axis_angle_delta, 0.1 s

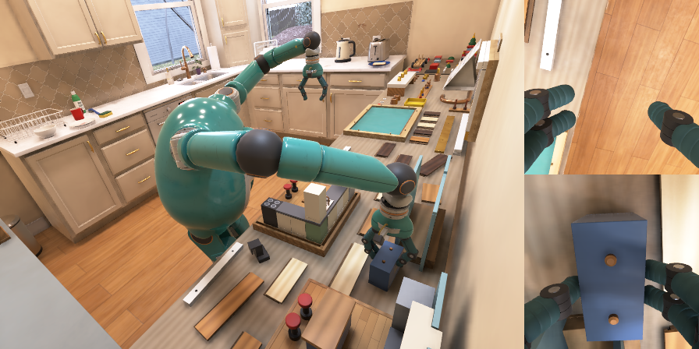R 538 -396 67, 1 0 -100, -82 57 -1, 43, tips 0 -30 145, 12 30 146, -12 30 146. L 404 363 279, -1 -1 -100, -96 27 0, 58, tips 0 38 145, 12 -37 146, -12 -37 146. Base. Camera 344 -905 639, -16 85 -51, 99 10 -13

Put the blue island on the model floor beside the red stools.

right position: 0.0 0.0 0.6; gripper: 2.8; thumb: 0.0 1.3 -0.3; index: 0.0 -1.0 -0.2; middle: 0.0 -1.0 -0.2
left gripper: 5.8; index: 0.0 0.0 0.0; middle: 0.0 0.0 0.0
base: 0.0 0.0 0.0
